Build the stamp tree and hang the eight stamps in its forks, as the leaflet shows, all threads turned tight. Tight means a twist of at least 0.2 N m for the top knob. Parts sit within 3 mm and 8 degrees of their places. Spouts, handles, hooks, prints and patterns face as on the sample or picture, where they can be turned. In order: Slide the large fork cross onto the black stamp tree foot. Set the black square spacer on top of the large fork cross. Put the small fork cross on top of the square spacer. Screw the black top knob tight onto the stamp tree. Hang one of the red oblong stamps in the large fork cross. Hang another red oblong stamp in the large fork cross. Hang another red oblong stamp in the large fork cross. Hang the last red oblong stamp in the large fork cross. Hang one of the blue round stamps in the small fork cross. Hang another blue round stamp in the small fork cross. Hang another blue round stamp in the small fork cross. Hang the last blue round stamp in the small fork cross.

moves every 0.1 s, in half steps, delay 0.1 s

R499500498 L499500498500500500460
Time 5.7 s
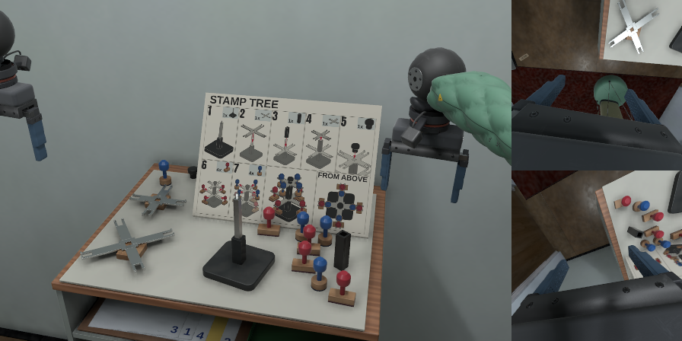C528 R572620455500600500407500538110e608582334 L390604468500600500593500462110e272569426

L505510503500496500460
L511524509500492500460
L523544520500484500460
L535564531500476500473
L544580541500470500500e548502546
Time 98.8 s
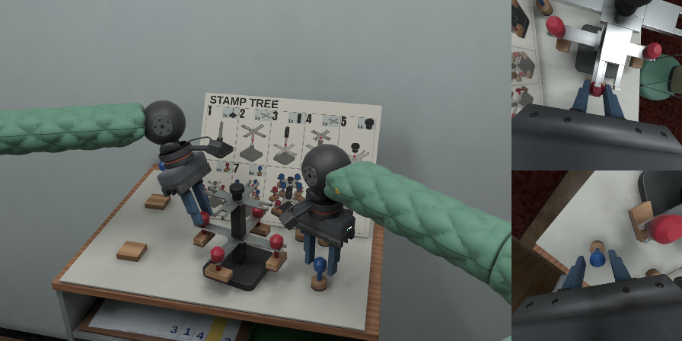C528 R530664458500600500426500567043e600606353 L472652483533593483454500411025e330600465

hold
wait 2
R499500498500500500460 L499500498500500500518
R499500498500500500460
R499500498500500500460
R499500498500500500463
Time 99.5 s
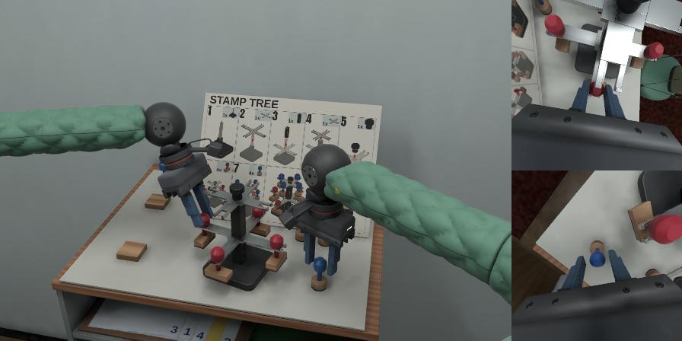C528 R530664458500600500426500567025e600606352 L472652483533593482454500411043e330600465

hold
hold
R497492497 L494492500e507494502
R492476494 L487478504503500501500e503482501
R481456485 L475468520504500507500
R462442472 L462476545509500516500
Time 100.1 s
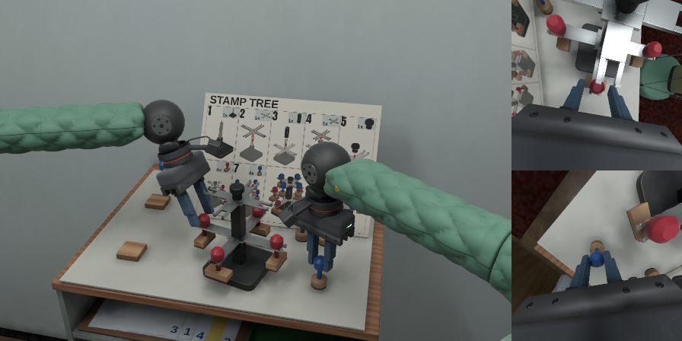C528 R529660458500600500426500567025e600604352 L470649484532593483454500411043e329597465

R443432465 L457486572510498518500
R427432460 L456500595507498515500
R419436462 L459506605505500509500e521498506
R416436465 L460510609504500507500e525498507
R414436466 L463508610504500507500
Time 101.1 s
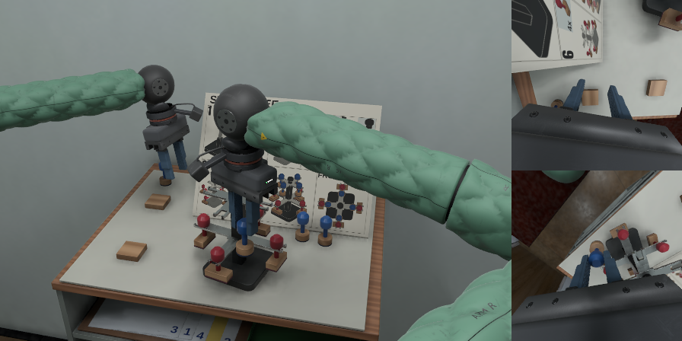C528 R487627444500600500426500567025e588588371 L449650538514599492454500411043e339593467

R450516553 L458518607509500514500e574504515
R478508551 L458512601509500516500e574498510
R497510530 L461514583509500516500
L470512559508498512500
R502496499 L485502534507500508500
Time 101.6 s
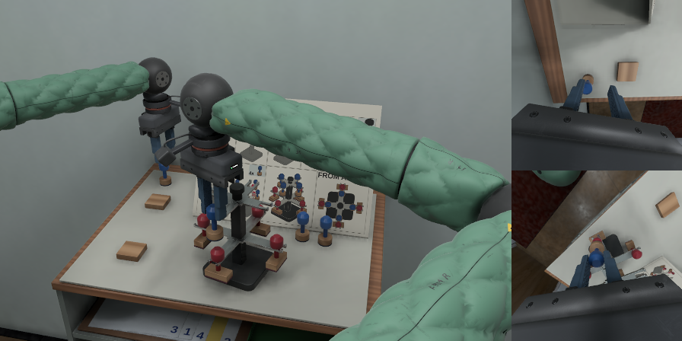C528 R480629455500600500426500567025e581589380 L439654563502600498454499411043e351592469

L491504513
L498502501503500501500
hold
hold
hold
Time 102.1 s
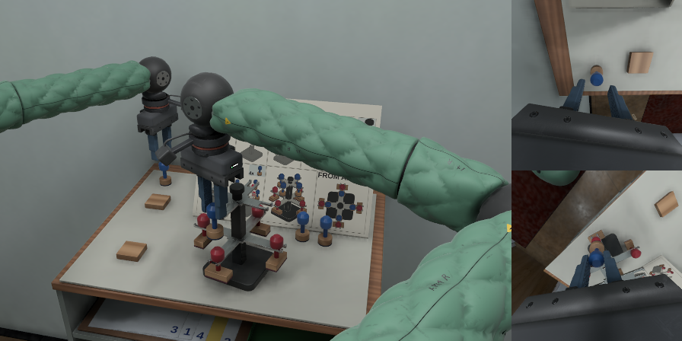C528 R480629455500600500426500567025e581589380 L437655565500600500454500411043e352593469

hold
L505498494
hold
hold
hold
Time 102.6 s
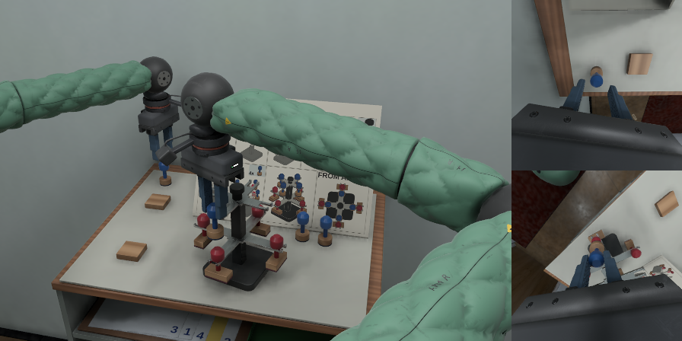C528 R480629455500600500426500567025e581589380 L438654564500600500454500411043e352592469

R506500505499500498500 L499510498
R508500512 L501522497
R511502522 L501532497
R514504525 L501534497
R513504523500500500500 L499530496
R509506514 L501522496e528512504
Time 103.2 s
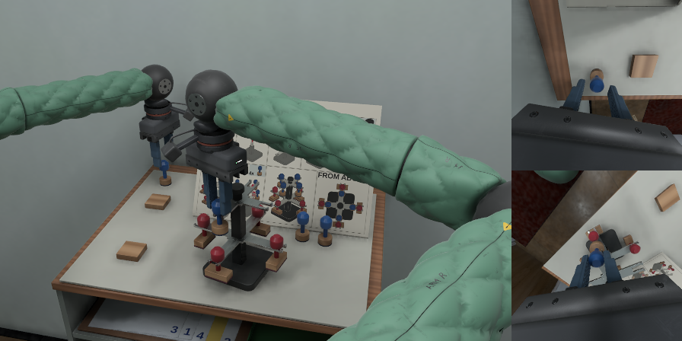C528 R483630460501600499426501567025e580589381 L438661565500600500454500411043e353596470

R506510506 L499512496
R502512499
hold
hold
hold
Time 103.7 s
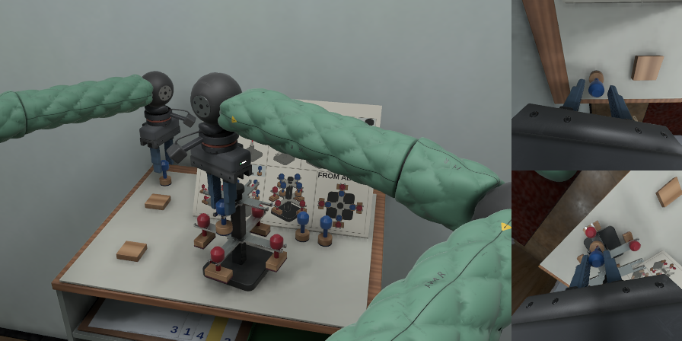C528 R484632461501600499426501567025e580590382 L438663564500600500454500411043e353596470

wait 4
R501502497500500500518 L499500498500500500460
L499500498500500500460
L499500498500500500460
L501498496502500499474
hold
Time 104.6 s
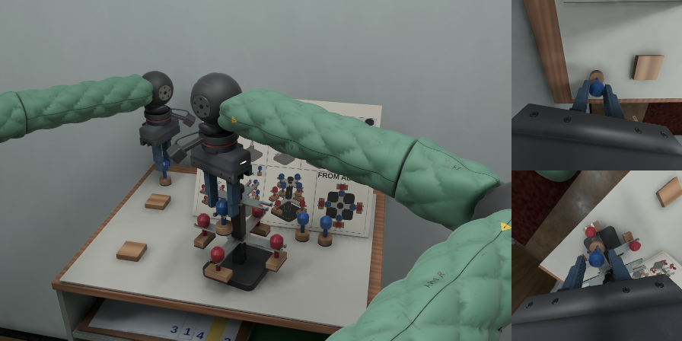C528 R484632461501600499426501567043e580590382 L438663564500600500454500411025e353596470

hold
R501490497 L501492496
R502476499501502502500 L500476494
R507454502503510501500 L505460475
R519436507502522499500 L512452444
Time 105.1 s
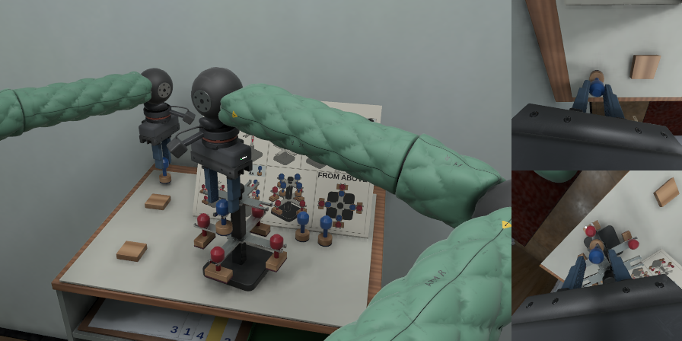C528 R484627462500600500428501569043e580588381 L438659563501600500454501411025e350594469

R541440519500526500500 L519452421
R568466538500524500500 L528456408498500501500e482478497
R589496550500518500500 L535462403
R594518554500512500500 L539462402
R589538552500508500500 L538464400
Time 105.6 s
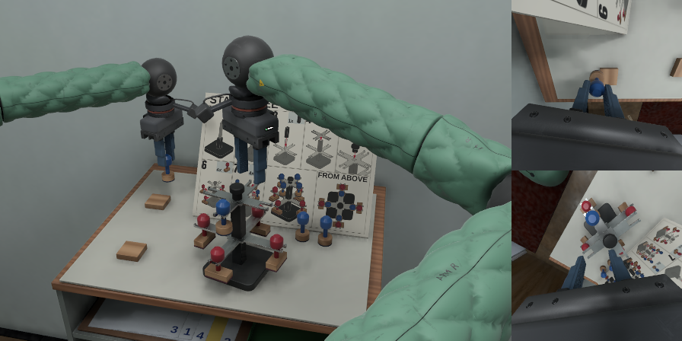C528 R502620472500600499442501581043e583584378 L445648540500600500454501411025e340588467

R582550550502504499500 L538460400e499484498
R579562545502502499500 L539460398e504482499
R574568542502502499500 L538460400e508482500
R570570543502502499500 L539462402e515482502
R567578542502502499500 L540462400e520482502
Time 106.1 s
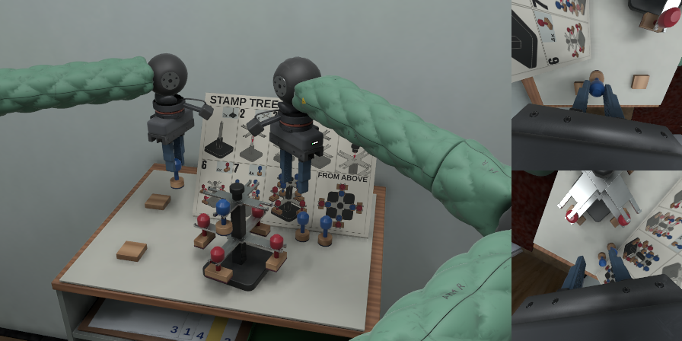C528 R522636485500600499445500583043e585593376 L455638515500600500454501411025e337582466

R565576541502502499500 L540464400
R559576536e488532514 L540466400
R549564531 L541468403
R534544521 L541474410
R520528511500502500500 L538488426
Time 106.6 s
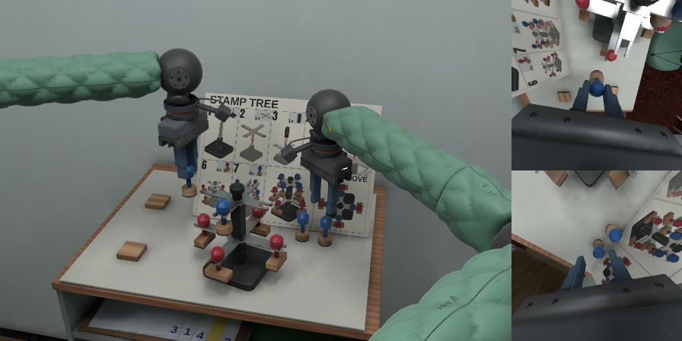C528 R537653494500600500445500584043e584600376 L466629490500600500454500411025e341577466

L535498451
R502502499 L526502475
L512502490
hold
hold
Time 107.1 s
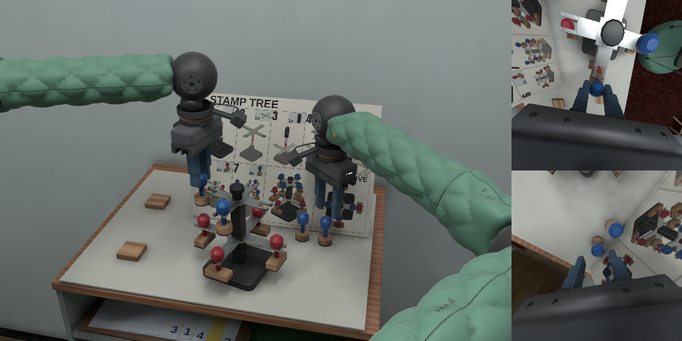C528 R538654495500600500446500584043e584601377 L471629483500600500454500411025e346577467

hold
L499502498
R497500499 L497502499
L497502499e509502501
Le511496501
hold
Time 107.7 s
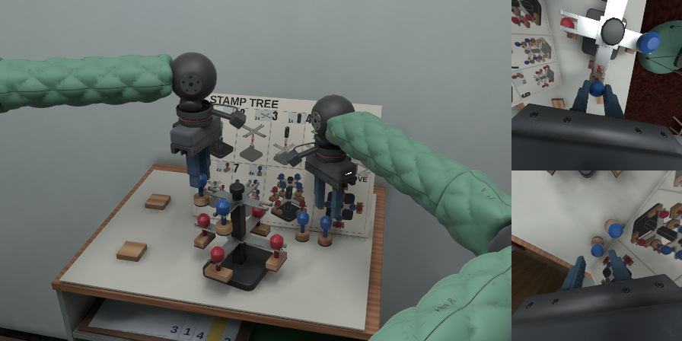C528 R538654495500600500446500584043e584601377 L471629483500600500454500411025e345576467

hold
R497510499 L505500496
R497520499 L512500492
R499532498 L523502487
R501534497 L528502483
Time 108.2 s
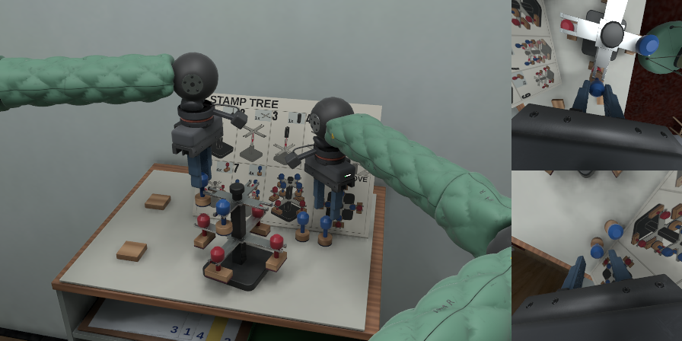C528 R537657495500600500446500584043e584602377 L473629483500600500454500411025e348576467

R499534498 L524504484
R499524498 L515506489
R497514499 L506510494502500499500
L503512497
L499510496
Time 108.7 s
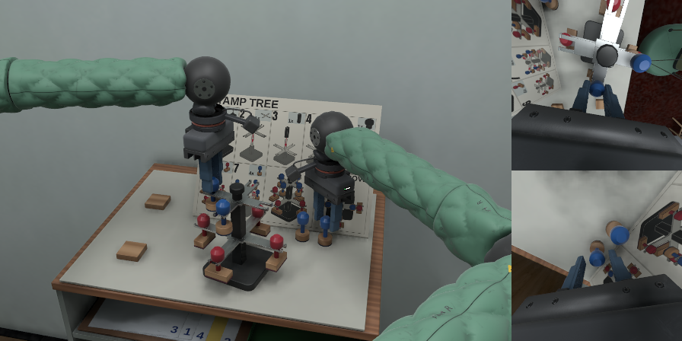C528 R537663495500600500446500584043e584605377 L478631480500600501454501411025e352577468

hold
hold
L499500498
R499500498502500499460 L499500498500500500518
R499500498502500499460
R499500498500500500460
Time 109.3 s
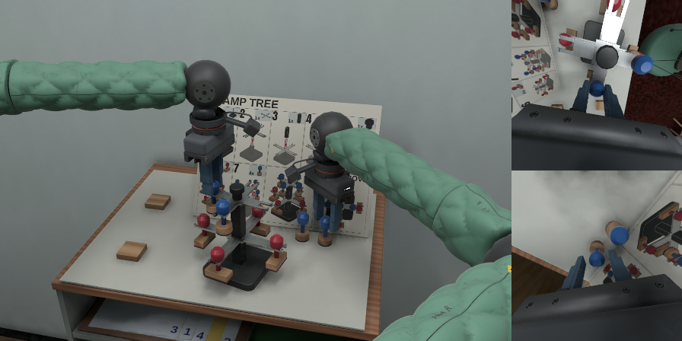C528 R537663495500600500446500584031e584605377 L478631480500600500454501411037e351577468

R499500498500500500474
R499498498 L497500499
R499482498 L490492503
R499462498 L480486508
R499434496 L458488519
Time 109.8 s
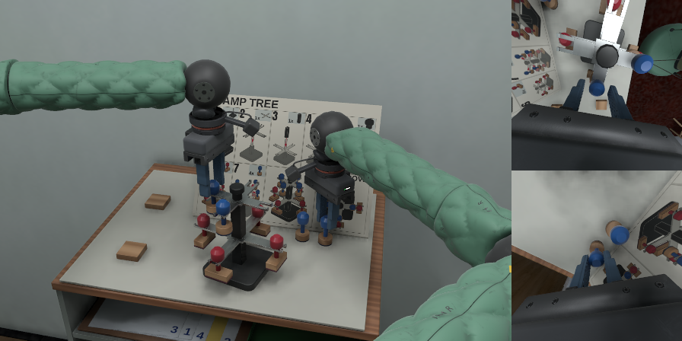C528 R538661495500600500446500584025e584603377 L477630481500600500454501411043e350577468

R497412497 L435496528e454504493
R481402500 L419506537e443508491
R461404504 L414510541e438512488
R436418509 L418516540e440518487
R418434513 L427516535e453518489
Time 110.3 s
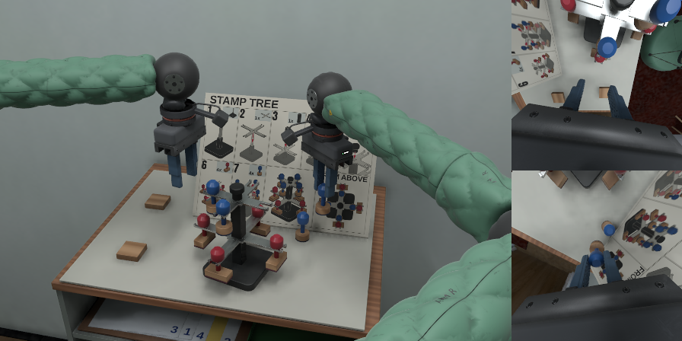C528 R533638496500600501446500584025e581593380 L458631490500600500454501411043e332578464

R403448511 L445512525e469516493
R399460504 L463508516e484510497
R403480490 L483504505
R411498477
R432508471
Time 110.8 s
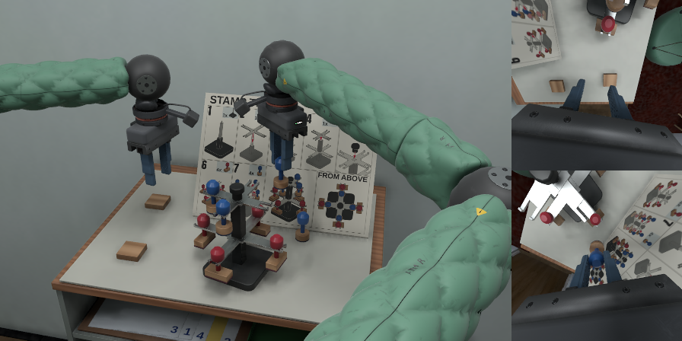C528 R505628496500600500446500584025e572588389 L448633495500600500454501411043e325580462

R458506471
R483502480498500501500
R497502490
hold
hold
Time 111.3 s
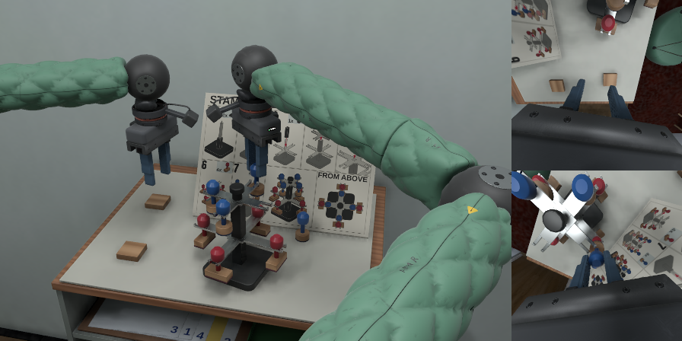C528 R499629492500600499446501584025e572589390 L448633495500600500454501411043e325580462

hold
L501500497
L503500497
R503500497
L503500497
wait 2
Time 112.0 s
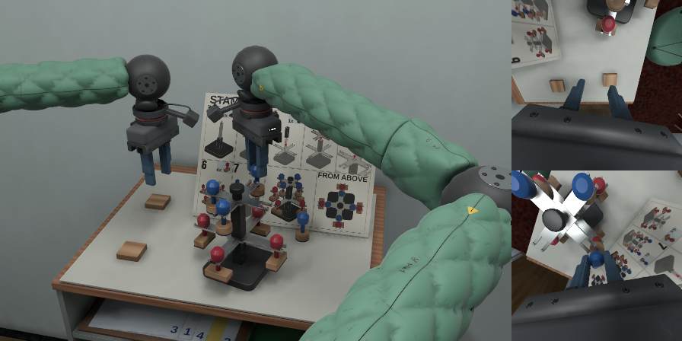C528 R500629492500600499446501584025e572589389 L448633495500600500454501411043e326580463

hold
R497500490
R494500481
R490500474
R487502471
R487504473
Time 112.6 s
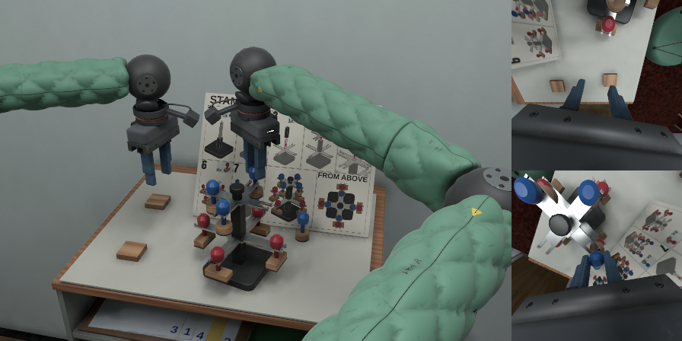C528 R498629489500600500446501584025e573589388 L448633495500600500454501411043e326580463

R492506480498500501500
R496510489
R498514494
hold
hold
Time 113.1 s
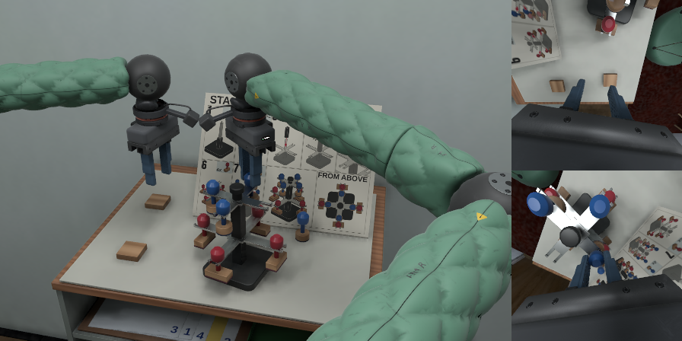C528 R496631486500600499446501584025e574590387 L448633495500600500454500411043e326580463

hold
hold
R501502497501500502518
hold
hold
hold
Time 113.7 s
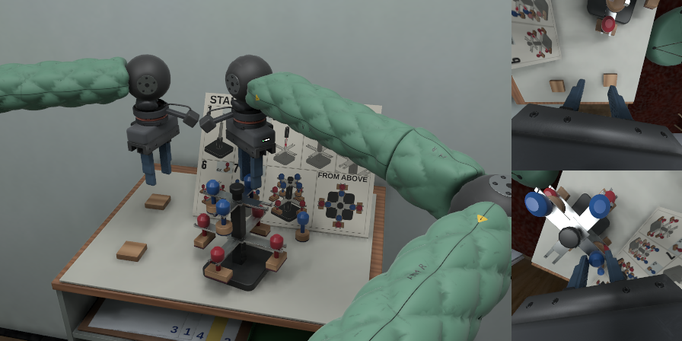C528 R497631486499600499446501584043e574591387 L448633495500600500454501411043e326580463

R501490497
R501472497502500499500
R513466502502504499500
R533476513500514500500
R553504523500524500500e500500500
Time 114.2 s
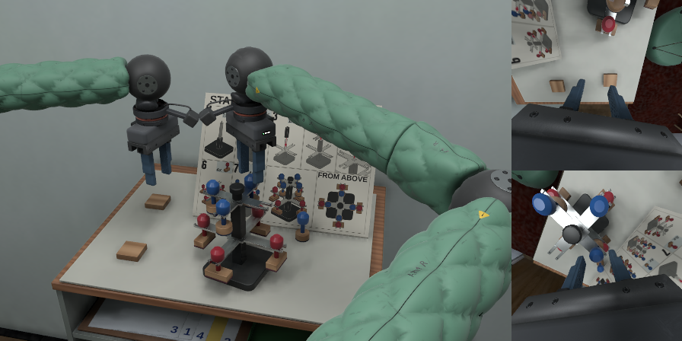C528 R498626486500600499448500585043e575588387 L448633495500600500454501411043e326580463

R565540528502532499500e505518496
R572570530502538499500e504532499
R572578530500540500500
R568580529500538500500
R561578527502534499500
